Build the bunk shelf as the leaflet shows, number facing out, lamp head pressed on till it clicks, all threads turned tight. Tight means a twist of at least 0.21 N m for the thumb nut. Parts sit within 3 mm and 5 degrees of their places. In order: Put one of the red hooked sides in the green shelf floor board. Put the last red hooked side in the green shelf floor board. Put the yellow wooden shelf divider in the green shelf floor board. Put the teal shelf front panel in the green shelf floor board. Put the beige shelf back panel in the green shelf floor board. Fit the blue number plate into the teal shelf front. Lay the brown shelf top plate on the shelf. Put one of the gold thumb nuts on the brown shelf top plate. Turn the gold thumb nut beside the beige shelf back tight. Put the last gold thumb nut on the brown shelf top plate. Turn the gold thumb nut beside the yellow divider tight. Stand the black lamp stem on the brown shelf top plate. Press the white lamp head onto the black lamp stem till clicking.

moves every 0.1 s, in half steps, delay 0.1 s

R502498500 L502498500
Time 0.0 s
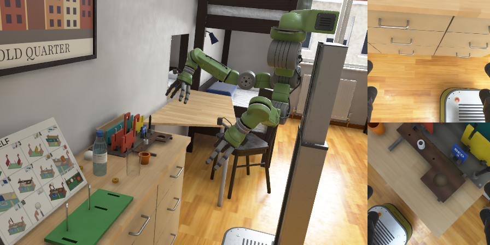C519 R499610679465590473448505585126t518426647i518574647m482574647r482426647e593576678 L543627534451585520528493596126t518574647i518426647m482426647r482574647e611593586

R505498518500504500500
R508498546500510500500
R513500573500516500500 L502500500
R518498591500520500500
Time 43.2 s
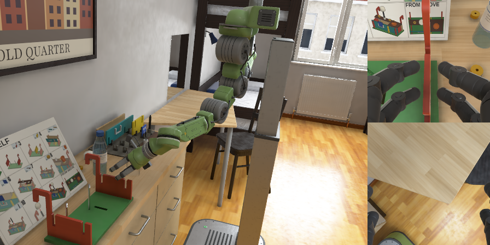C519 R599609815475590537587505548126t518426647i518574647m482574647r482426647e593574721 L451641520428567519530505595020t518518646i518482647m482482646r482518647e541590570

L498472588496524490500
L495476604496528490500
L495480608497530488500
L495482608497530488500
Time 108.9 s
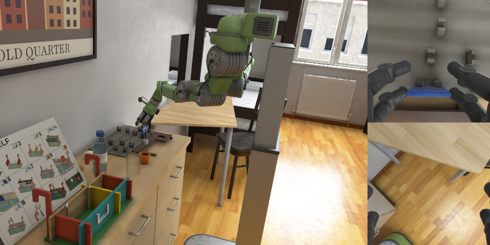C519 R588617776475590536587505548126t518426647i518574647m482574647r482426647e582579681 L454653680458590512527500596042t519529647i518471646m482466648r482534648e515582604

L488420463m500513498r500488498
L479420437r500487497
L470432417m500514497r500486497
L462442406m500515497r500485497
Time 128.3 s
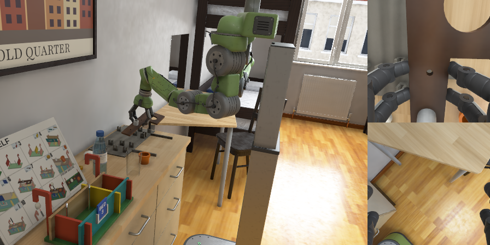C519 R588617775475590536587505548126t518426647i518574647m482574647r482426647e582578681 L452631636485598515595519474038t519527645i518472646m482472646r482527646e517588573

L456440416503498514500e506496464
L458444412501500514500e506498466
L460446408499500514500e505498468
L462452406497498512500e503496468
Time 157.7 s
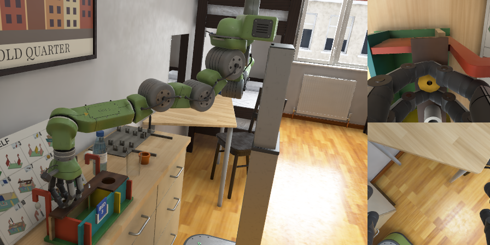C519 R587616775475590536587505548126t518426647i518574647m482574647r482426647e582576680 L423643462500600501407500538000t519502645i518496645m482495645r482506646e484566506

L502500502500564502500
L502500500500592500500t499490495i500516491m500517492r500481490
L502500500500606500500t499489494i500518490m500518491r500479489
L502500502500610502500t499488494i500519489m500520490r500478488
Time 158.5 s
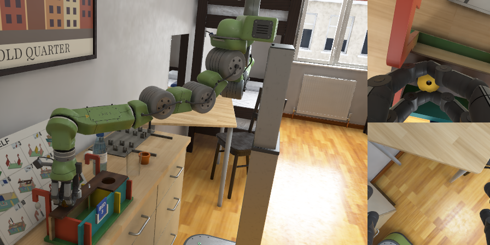C519 R587616775475590536588505548126t518426647i518574647m482574647r482426647e582576680 L423644462500600501511499599000t519501645i518495645m482498644r482504645e485572506

Lt499490495i500518491m500515493r500482491
L502498500500500500500m500514493
Lm500515492r500482490e504522502
Li500519490e504524504
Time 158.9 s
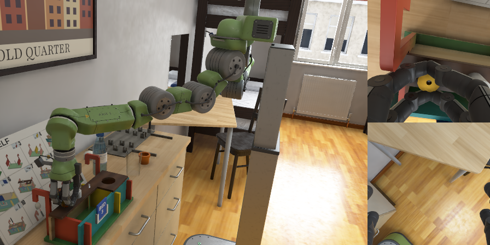C519 R588616775475590536588505548126t518426647i518574647m482574647r482426647e582576680 L423643462500600501514499599000t519501645i518495646m482498645r482504646e485572506

Lt499489494m500516491r500481489
Lt499488494i500520489m500517491r500479489
Lm500517490r500479488
Lt499490495i500518491m500515492r500482490
L504502500
L502504500i500519490r500481490
Lt499489494i500520489m500516491r500480489
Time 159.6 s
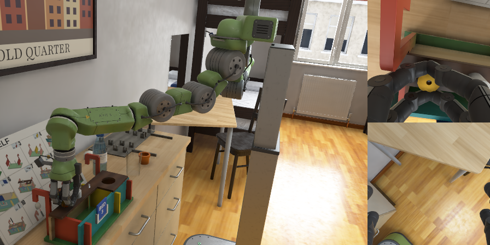C519 R588616775475590536587505548126t518426647i518574647m482574647r482426647e582576680 L423644462500600501513499599000t519501645i518495646m482498645r482504646e485574506

Lt499487493i500522488m500518490r500478488
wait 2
Lt499489494i500520489m500516491r500480489
Lt499498497i500509494m500506496r500490494
Lt499508500i500496499m500493500r500504499
Lt499513502i500490501m500488502r500510501
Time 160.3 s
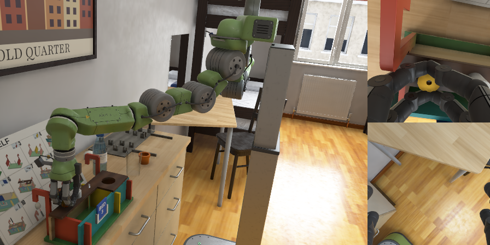C519 R588616775475590536587505548126t518426647i518574647m482574647r482426647e582576680 L423644462500600501513499599000t520502645i518495646m482498644r482504646e485574506

Lt499513503i500489502m500486503r500512502
Lt499510502i500490502m500488503r500511501
Lt500503500i500496501m500495501r500504500
Lt500499500i500499500m500500501r500499500
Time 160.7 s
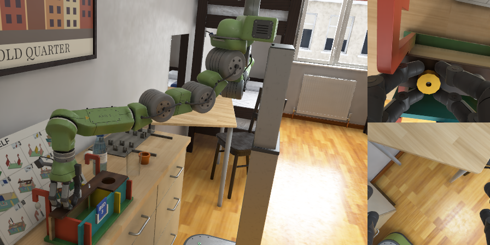C519 R587616775475590536587505548126t518426647i518574647m482574647r482426647e582576680 L423644462500600501513499599014t518515647i518486646m482485646r482515647e485574506

L504498500500484500500i500501500m500502500r500498500
L502498500500448500500
L502498500500420500500e502494500
L502498500500410500500
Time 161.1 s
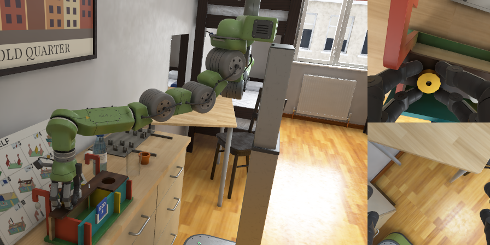C519 R588616775475590536588505548126t518426647i518574647m482574647r482426647e582576680 L423644462500600501489499599013t518515647i518485646m482485647r482515647e485573506

L502498500500408500500
L502498500500408500500
L502498500500408498500
L502498500500408498500
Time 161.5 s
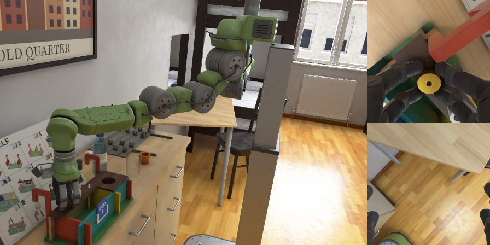C519 R588616775475590536587505548126t518426647i518574647m482574647r482426647e582576680 L423644462499600501429499570013t518514647i518485646m482485647r482515646e484569506

L502498500500424500500
L502498500500460500500
hold
Le506530504
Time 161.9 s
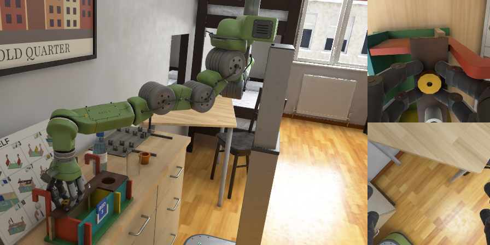C519 R588616775475590536587505548126t518426647i518574647m482574647r482426647e582576680 L423644462500600501406500534013t518514647i518485646m482485647r482515646e484567506

hold
hold
Le504516504
hold
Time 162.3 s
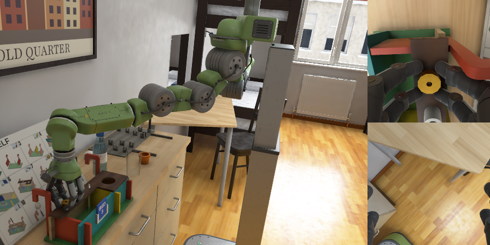C519 R588616775475590536587505548126t518426647i518574647m482574647r482426647e582576680 L423644462500600501406500534013t518514647i518485646m482485647r482515646e484570506

hold
hold
Lt500494500i500505500m500506500r500495500
hold
Lt500494500i500505500m500506500r500495500
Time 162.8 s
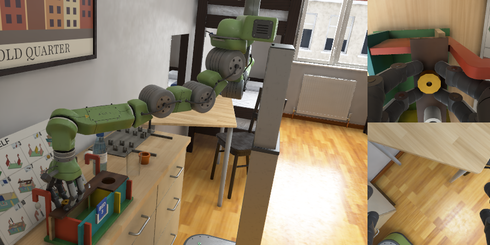C519 R588616775475590536587505548126t518426647i518574647m482574647r482426647e582576680 L423644462500600501406500534008t518511647i518487647m482488647r482513647e484570506

Lt500499500i500505500m500506500r500495500
Li500505500m500501499r500495500
Li500505500r500500499
Lt500493497i500507497m500510496r500492496
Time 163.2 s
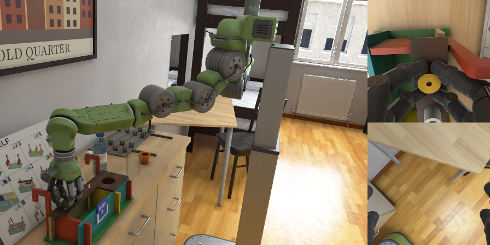C519 R588616775475590536587505548126t518426647i518574647m482574647r482426647e582576680 L423644462500600501406500534001t519510647i518492647m482490647r482509647e484570506

L502500500t500487494i500514492m500518492r500484492
Lt500487494i500515491m500519491r500483492
Lm500515493
L502496500500506502500i500514493
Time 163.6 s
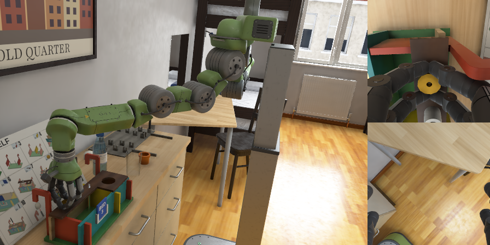C519 R587616775475590536587505548126t518426647i518574647m482574647r482426647e582576680 L423644462500600501406500534000t519505645i518494646m482496645r482507646e484570506

L502496500500522502500
L502494500500546500500
L502494500500578500500
L502496500500602502500i500515492m500515492r500484492
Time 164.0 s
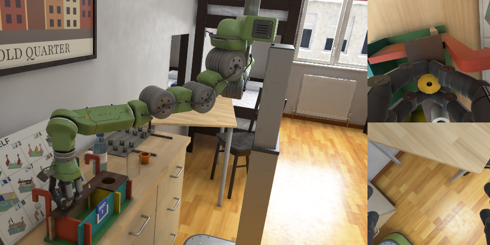C519 R587616775475590536588505548126t518426647i518574647m482574647r482426647e582576680 L423644462500600501417499556000t519505645i518494646m482496646r482507646e485571506

L502496500500610502500t500489495i500517491m500517491r500482491
L502496500500610502500t500487493i500519489m500519489r500480489
L502494502500610502500i500520489m500520489r500479489
L502496502500590502500t499487493r500478489
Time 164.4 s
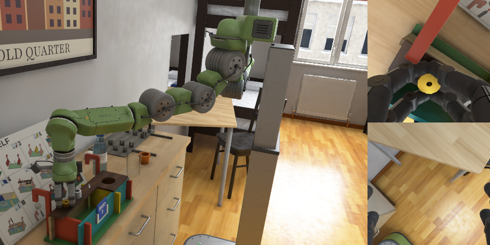C519 R587616775475590536587505548126t518426647i518574647m482574647r482426647e582576680 L423644462500600501493499600000t519505645i518494646m482496645r482507646e485574506

L502496500498548502500
Lt499489495i500518491m500517491r500481491e500516500
L504496500500502500500t500491496i500514493m500514493r500485493
Lt500490495i500516492m500516492r500483492
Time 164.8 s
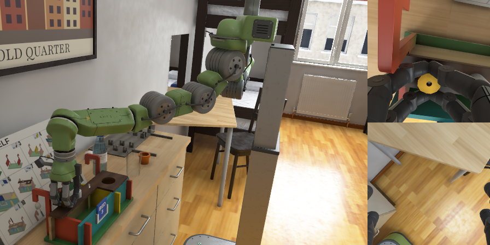C519 R588616775475590536588505548126t518426647i518574647m482574647r482426647e582576680 L423644462499600501514499599000t519505646i518494646m482496646r482507646e485576507

Lt500488494i500519490m500518490r500481490
Lt499490495i500517491m500516491r500482491
Lt499497497i500508495m500507495r500491495
Lt499506500i500497499m500495500r500502499
Lt500509501i500492501m500490501r500507501
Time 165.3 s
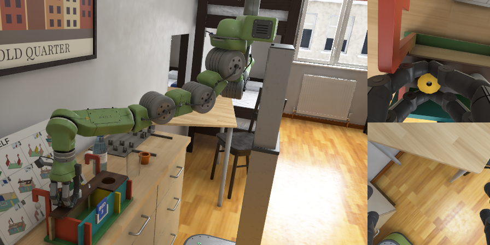C519 R587616775475590536588505548126t518426647i518574647m482574647r482426647e582576680 L423644462500600501514499599000t519505645i518493646m482496645r482507646e485576507

Lt500509502r500507501
L502496502t500507501i500493501m500492501r500506501
L502498502t500504501i500497501m500497501
Lt500501500i500499500r500501500
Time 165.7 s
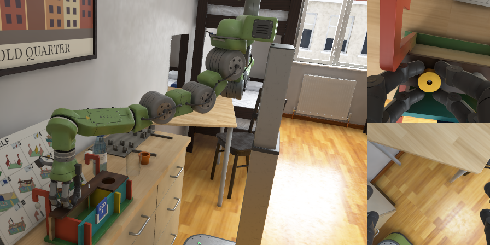C519 R588616775475590536587505548126t518426647i518574647m482574647r482426647e582576680 L423644462499600501514499599014t519515647i518485646m482486646r482514647e485576507

L502500500500482500500t500499500
L502500500500446500500i500501500e500498500
L502498500500420500500
L502498500500410498500
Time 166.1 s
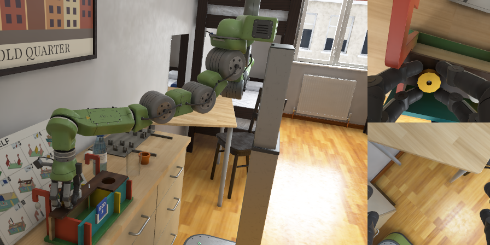C519 R587616775475590536587505548126t518426647i518574647m482574647r482426647e582576680 L423644462499600501496499600014t519515647i518485647m482485647r482515647e485575507

L502498500500408498500e500488500
L502498500500408500500
L502500500500408500500
L502498500500408500500
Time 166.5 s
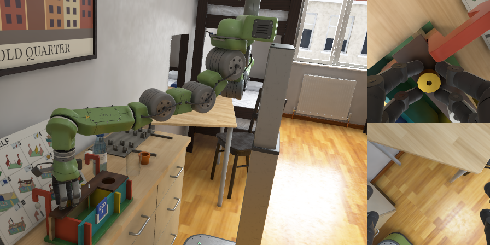C519 R588616775475590536587505548126t518426647i518574647m482574647r482426647e582576680 L423644462500600501435499576013t519515647i518486647m482485647r482515647e485573506

L502498500500426500500
L504498500500460500500
L502498500
hold
